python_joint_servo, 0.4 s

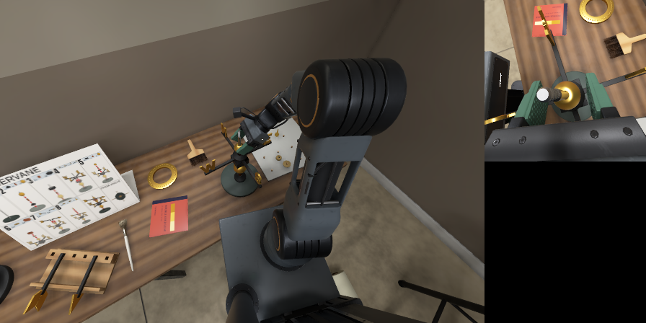R joints 10 13 125 49 68 43, 396 75 277, -9 72 -68, 99 12 0, 54. Torso joints 532. Base. Camera 8 152 786, 52 -12 -84, -22 -98 0
arm.servo_j([0.172, 0.233, 2.181, 0.850, 1.193, 0.754])
arm.gripper.move(0.054)
torso.move(0.532)
base.move(0.000, 0.000, 0.000)

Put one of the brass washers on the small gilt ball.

arm.servo_j([0.319, 0.247, 2.139, 0.752, 1.343, 0.715])
arm.gripper.move(0.057)
